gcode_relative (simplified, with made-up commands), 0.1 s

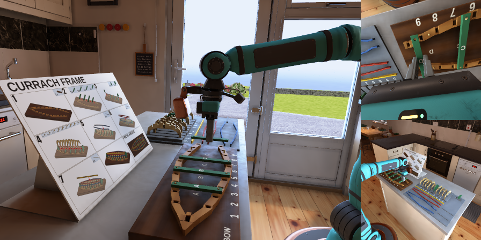R 593 78 78, 0 -1 -100, 5 100 -1, 14. Camera 573 828 309, 15 -96 -23, -99 -16 3

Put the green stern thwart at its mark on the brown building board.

G91 G1 X0.3 Y6.0 Z-2.6 A0.0 B0.0 C0.0 S0.0
